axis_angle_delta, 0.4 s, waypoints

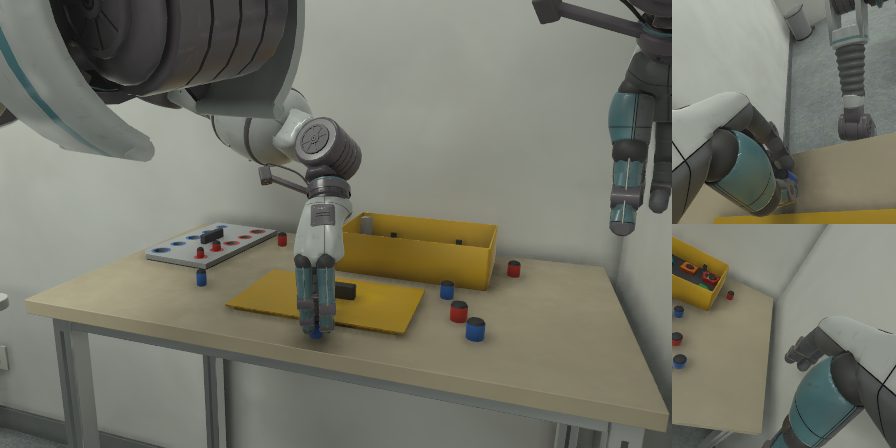R 444 -464 237, 0 0 -100, 100 0 0, 119, tips 21 -14 152, 30 130 154, 6 130 155. L 392 -90 31, 0 -1 -100, 79 61 0, 11, tips 22 -43 153, 30 -75 154, 5 -74 155. Base. Camera -178 -529 351, 79 56 -25, 58 -81 2

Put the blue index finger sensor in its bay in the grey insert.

right position: 0.0 0.0 0.0
left position: 0.3 1.1 3.1; rotation: 0.78 -0.26 -0.57 0.5; gripper: 0.0; thumb: 0.0 -1.0 -0.2; index: 0.0 0.5 -0.1; middle: 0.1 0.5 -0.2
base: 0.0 0.0 0.0
